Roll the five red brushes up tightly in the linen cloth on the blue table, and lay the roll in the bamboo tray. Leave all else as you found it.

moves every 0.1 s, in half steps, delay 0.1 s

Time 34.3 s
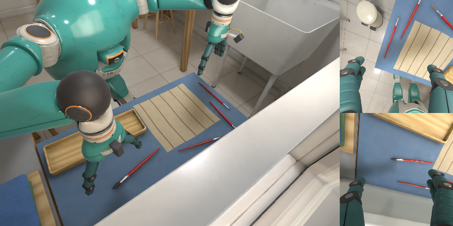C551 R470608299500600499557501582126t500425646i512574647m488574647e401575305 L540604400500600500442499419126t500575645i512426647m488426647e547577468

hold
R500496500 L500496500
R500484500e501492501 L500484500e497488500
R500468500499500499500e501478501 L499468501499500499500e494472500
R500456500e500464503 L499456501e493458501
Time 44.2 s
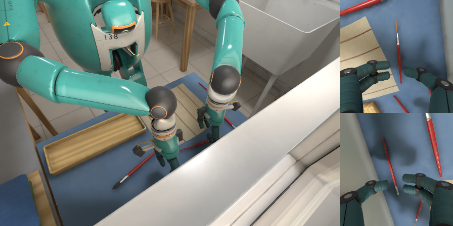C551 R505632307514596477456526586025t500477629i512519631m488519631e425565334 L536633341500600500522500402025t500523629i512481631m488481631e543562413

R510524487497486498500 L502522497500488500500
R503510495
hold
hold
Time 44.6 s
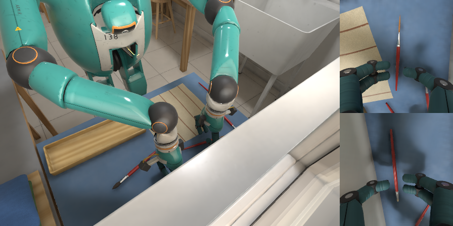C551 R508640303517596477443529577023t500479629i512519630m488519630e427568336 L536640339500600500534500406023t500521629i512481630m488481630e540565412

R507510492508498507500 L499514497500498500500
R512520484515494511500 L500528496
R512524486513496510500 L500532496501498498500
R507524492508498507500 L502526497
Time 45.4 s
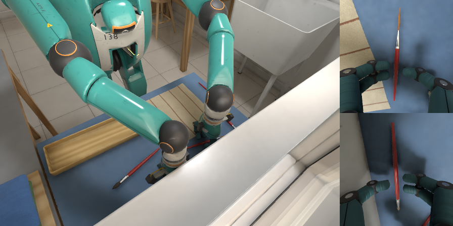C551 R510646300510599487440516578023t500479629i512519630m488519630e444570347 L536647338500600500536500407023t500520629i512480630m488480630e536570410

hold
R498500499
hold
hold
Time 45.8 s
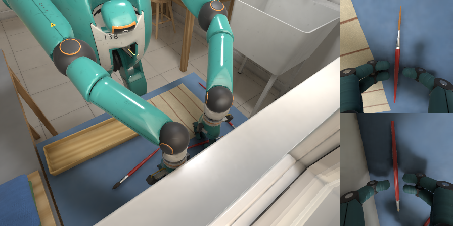C551 R510647300509599488439516578023t500479629i512519630m488519630e445570348 L536648339501600500536500407023t500520629i512480630m488480630e536570411

hold
R500502500 L500502500
R501504498
R501504498 L500504500
R502504501 L501504498
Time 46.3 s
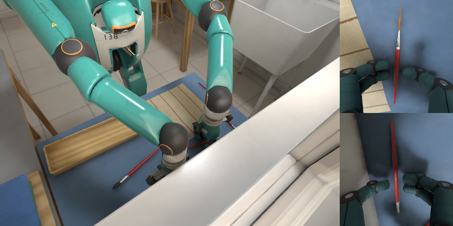C551 R510648300509599488439515578023t500479629i512519630m488519630e446571349 L536649339501600500536500407023t500520629i512480630m488480630e536570410

R502506501 L500506500
R500506500 L500506500
R501504498 L500504500
R501504498 L500504500
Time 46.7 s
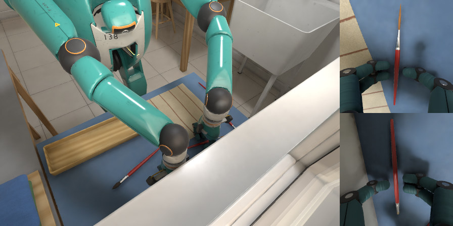C551 R510649300509599488439516578023t500479629i512519630m488519630e447571350 L536650339500600500536500407023t500520629i512480630m488480630e535571410

hold
hold
Lt500501501m500500501
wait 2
R501502498 Li500500501
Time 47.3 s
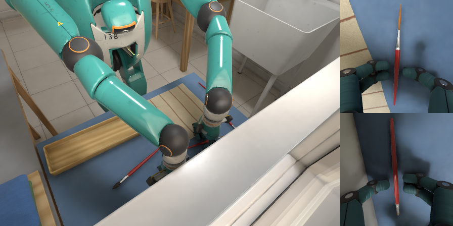C551 R511650300509599488439516578023t500479629i512519630m488519630e449571352 L536650339500600500536500407023t500520629i512480630m488480630e535571410

R500504500
R500506500
R498506499 Lm500500501
Lt500501501
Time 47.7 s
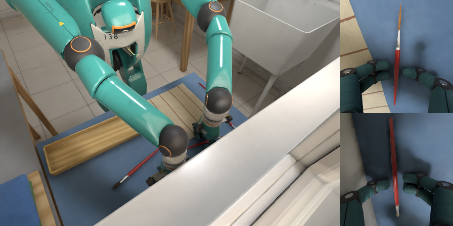C551 R510650300509599488439516578023t500479629i512519630m488519630e449571352 L536650339500600500536500407023t500520629i512481631m488481630e535571410

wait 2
Rt500505500i500496501m500496501 Lt500495500i500505500m500505500
L500502500
Ri500496500m500496500 Li500505500
Rt500503500i500495500m500495500 L503500499t500497500i500505500m500505500
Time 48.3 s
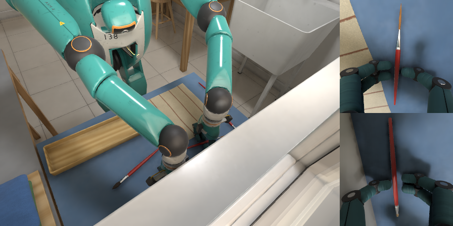C551 R510650300509599488439515578016t500483629i512516630m488517630e450571353 L536650339500600500536500407016t500517629i512484631m488484630e535571410

Rt500503500i500495500m500495500 Lt500497500i500505500m500505500
Rt500503500 L501502498i500505500m500505500
R500500500t500503500i500496501m500496501 Lt500497500i500505500m500505500
Rt500503500i500496500m500495500 L500500500t500497500i500505500m500505500
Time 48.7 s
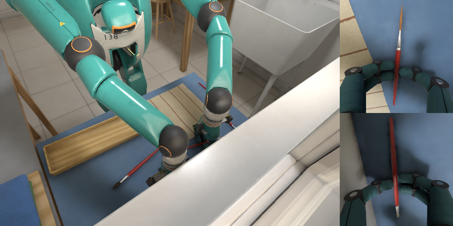C551 R510651300509599488439516578008t500487630i512512630m488512630e450571353 L536650338501600500536500407008t500514629i512489630m488489630e535571410

Rt500504500i500495500m500495500 Lt500496500i500505500m500505500
Rt500499500i500495500m500499500 L500502500t500500499i500500499m500500499
R500502500t500501498i500499499m500499499 Lt500498497i500501498m500501498
R500504500t500503497i500499498m500498498
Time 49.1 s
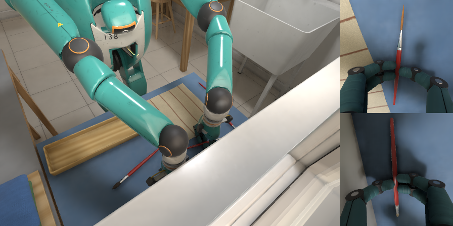C551 R510650300509599487439516578003t500488630i512508631m488509631e448571352 L536650338501600500536500407004t500513630i512492631m488492631e535571410

R500504500 Lt500496498i500503499m500503499
Ri500499499m500498499 Lm500502500
L500502500t500497500
hold
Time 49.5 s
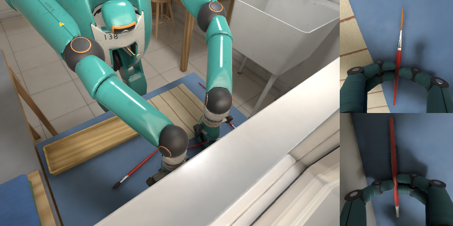C551 R510651300509599487439516578003t500488629i512508630m488508630e449571352 L536650338501600500536500407004t500513628i512492630m488492630e535571410

R500504500
hold
hold
hold
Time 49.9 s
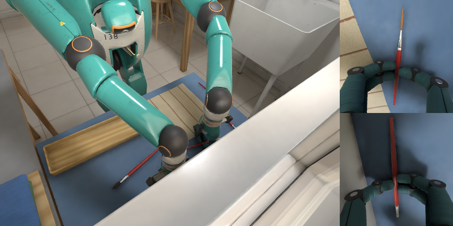C551 R510651300509599487439516578003t500488629i512508630m488508630e450571353 L536650338501600500536500407004t500512629i512492630m488492630e535571410

hold
hold
R500494500 L499494502
R499484502 L499484502
R494472506e452482450 L497470505500496500500
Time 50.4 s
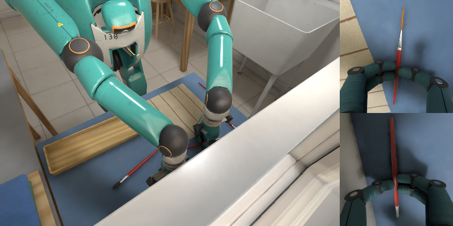C551 R510650300509599488439515578003t500488629i512508630m488508630e448572352 L536649339500600500536500407003t500512629i512492630m488492630e535571410

R488464514 L491460511499492502500t500497499m500503499
R478464527503502502500 L484462525499490502500
R471468539505502503500 L473470540500488500500
R461478549509502505500 L459480557500488500500
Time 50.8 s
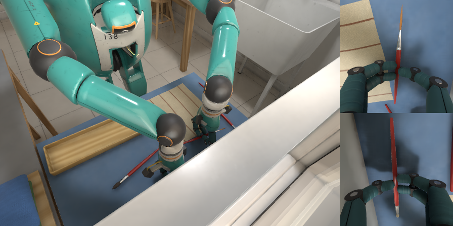C551 R507643305508599488440514579003t500488629i512509630m488508630e437567341 L533641342500600500541500409003t500512629i512492630m488492630e542566414

R454486557511504509500 L449492570502488501500
R452492560513504510500 L445500577502486501500
R454494557513504510500 L444500579501486503500
R463496546512504507500 L445502577499488502500
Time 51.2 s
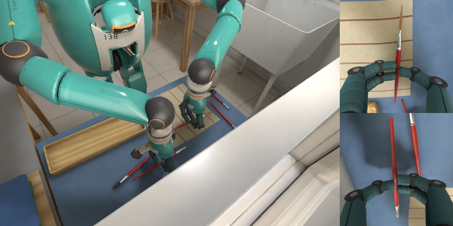C551 R497640317503600495442506581003t500488629i512508630m488508630e425564334 L523639357501600500550499413002t500512630i512492630m488492630e551564423

R475496532509502505500 L448506572502488501500
R488498516 L460510555502490501500
R497500505 L472512537502494501500
R499500502502500501500 L484510521502496501500
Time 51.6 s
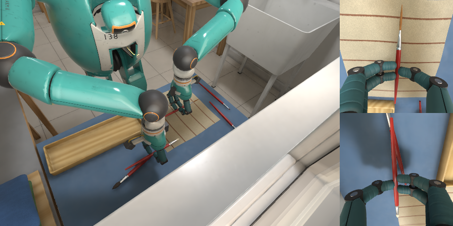C551 R492639323500600500443500582003t500488629i512508630m488508630e420564332 L513641371500600499557499418002t500512630i512492630m488492630e556566430

R500500500
hold
hold
L511504485
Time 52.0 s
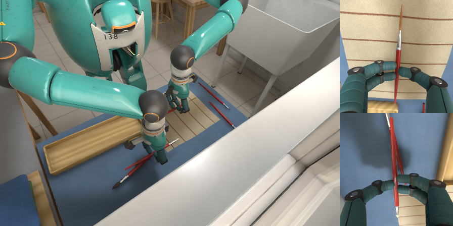C551 R492639323500600500443500582003t500488629i512508630m488508630e420564332 L512642373500600500558500418002t500512630i512492630m488492630e556567430

L517506473
L515512477
L510516487
L505522496
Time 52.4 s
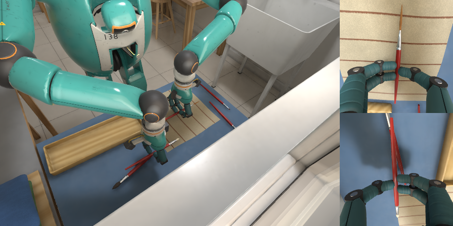C551 R492639323500600500443500582003t500488629i512508630m488508630e420564332 L515644369500600500558500418002t500512630i512492630m488492630e555567429

L501522498
L500524500
L500522500m500502499
Lt500499500i500501500m500501500
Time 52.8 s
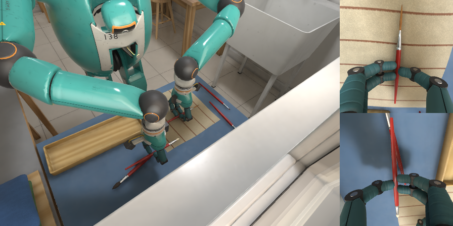C551 R492639323500600500443500582003t500488629i512508630m488508630e420564332 L515648368500600500558500418002t500512630i512492630m488492630e554570429

L500504500t500501500i500499500m500499500
Lt500502500i500498500m500498500
Lt500504500i500496500m500496500
Lt500505500i500495500m500495500
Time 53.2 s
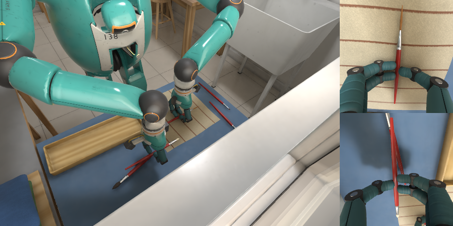C551 R492639323500600500443500582003t500488629i512508630m488508630e420564332 L515649368500600500558500418005t500513630i512491631m488491631e554571429

Lt500503500i500494500m500494500
hold
hold
hold
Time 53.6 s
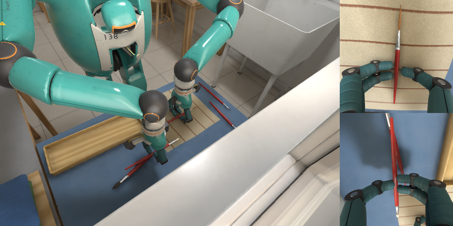C551 R492639323500600500443500582003t500488629i512508630m488508630e420564332 L515649368500600500558500418015t500517630i512485631m488485631e554571429

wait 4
L500496500
L500476500
L502456501500502500500
L508452507500508500500
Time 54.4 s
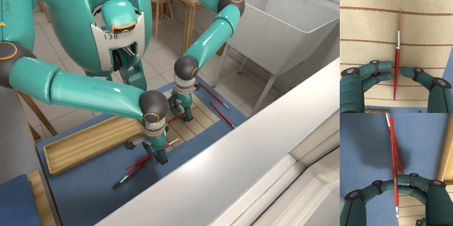C551 R492639323500600500443500582003t500488629i512508630m488508630e420564332 L515646368500600500557500418015t500517630i512485631m488485631e554570429

L517462514500514500500t500503500i500497500m500496500
L526476519500522500500t500504500i500496500
L528488523500532500500
R501494503 L529498526502536501500
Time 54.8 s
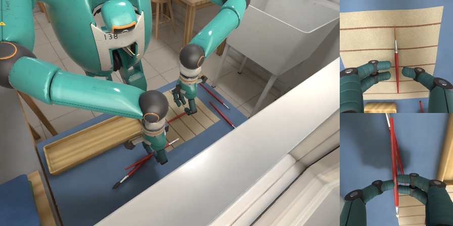C551 R492639323500600500443500582003t500488629i512508630m488508630e420564332 L519639371500600500546499411021t500519630i512482631m488482631e558564432

R502492508 L531500527502538501500
R510502524 L531502527500538500500
R517516544 L530502524500536500500
R524514568 L530500524500536500500
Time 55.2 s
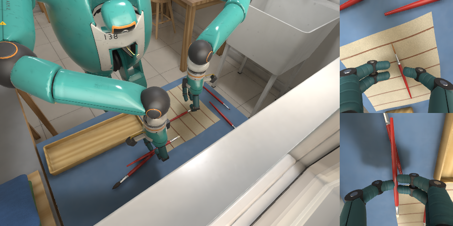C551 R494639326500600500443500582003t500488629i512508630m488508630e421564332 L525639377500600500520500402023t500521630i512481631m488481631e562562438

R529504587 L531500527500538500500
R532500594 L531500527500536500500
R535500597 L531502527500536500500
R533498597 L530502524500536500500
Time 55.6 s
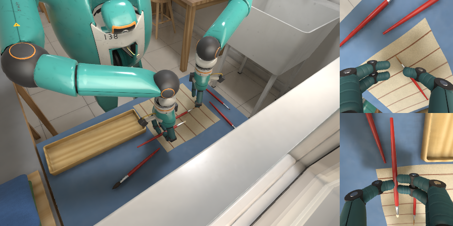C551 R500641345500600500443500582003t500488629i512508630m488508630e427566335 L532639382500600500492500400023t500521630i512481631m488481631e566560445

R533500597 L532502525502536501500
R533502597 L532500525502538501500
R531506588 L530500524500536500500
R524510571 L529500526500536500500
